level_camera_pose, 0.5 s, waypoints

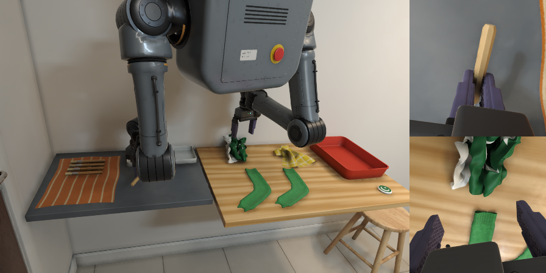R 217 527 1123, 0 100 0, 84 0 54, 94. L -211 632 894, 0 100 0, -97 0 26, 13. Base. Camera 687, 3 45 89, 100 -8 0
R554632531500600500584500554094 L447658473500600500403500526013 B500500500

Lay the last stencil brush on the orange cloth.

L416657476500600500433500574008
